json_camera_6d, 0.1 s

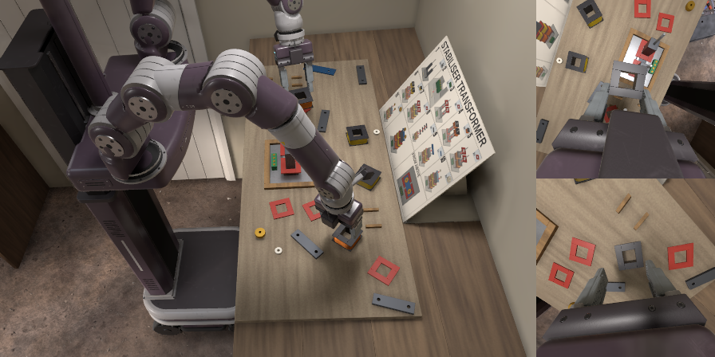R 173 107 1058, 20 47 86, 78 45 -43, 68. L 81 -242 1211, 16 87 47, -98 21 -6, 56. Base. Camera 1007, -9 -62 -78
{"right": {"position": [0.173, 0.107, 1.058], "rotation": [0.592, -0.757, 0.277, 0.780, 0.452, -0.433], "gripper": 0.068}, "left": {"position": [0.081, -0.242, 1.211], "rotation": [0.151, 0.445, -0.883, -0.976, 0.208, -0.062], "gripper": 0.056}, "base": [0.000, 0.000, 0.000]}

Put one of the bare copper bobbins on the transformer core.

{"right": {"position": [0.179, 0.119, 1.060], "rotation": [0.590, -0.757, 0.279, 0.780, 0.447, -0.438], "gripper": 0.068}, "left": {"position": [0.058, -0.223, 1.184], "rotation": [0.022, 0.439, -0.898, -0.995, 0.098, 0.023], "gripper": 0.046}, "base": [0.000, 0.000, -0.001]}
